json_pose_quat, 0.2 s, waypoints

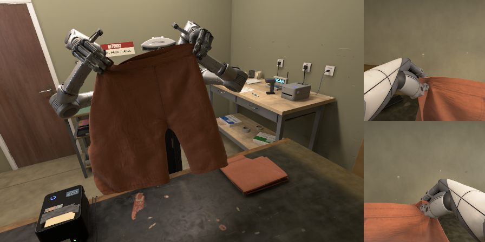R 650 -338 679, 58 53 -62, 82 -37 45, 0, tips 19 52 131, 27 62 137, 7 58 136, -12 52 132. L 652 -29 680, 58 -53 -62, -82 -37 -45, 0, tips 19 -52 131, 27 -64 137, 6 -59 135, -11 -53 131. Base. Camera 1349 -341 768, -86 30 -42, 36 93 -8
{"right": {"position": [0.650, -0.338, 0.679], "rotation": [0.028, -0.704, -0.562, -0.434], "gripper": 0.000, "thumb": [0.019, 0.052, 0.131], "index": [0.027, 0.062, 0.137], "middle": [0.007, 0.058, 0.136], "ring": [-0.012, 0.052, 0.132]}, "left": {"position": [0.652, -0.029, 0.680], "rotation": [0.029, 0.703, -0.562, 0.435], "gripper": 0.000, "thumb": [0.019, -0.052, 0.131], "index": [0.027, -0.064, 0.137], "middle": [0.006, -0.059, 0.135], "ring": [-0.011, -0.053, 0.131]}, "base": [0.000, 0.000, 0.000]}

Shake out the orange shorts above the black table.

{"right": {"position": [0.686, -0.338, 0.586], "rotation": [0.076, -0.702, -0.586, -0.398], "thumb": [0.023, 0.085, 0.111], "index": [0.019, 0.031, 0.122], "middle": [0.006, 0.045, 0.128], "ring": [-0.012, 0.051, 0.132]}, "left": {"position": [0.688, -0.029, 0.586], "rotation": [0.071, 0.704, -0.585, 0.395], "thumb": [0.023, -0.084, 0.111], "index": [0.020, -0.034, 0.123], "middle": [0.006, -0.047, 0.129], "ring": [-0.011, -0.054, 0.131]}, "base": [-0.001, 0.000, 0.000]}
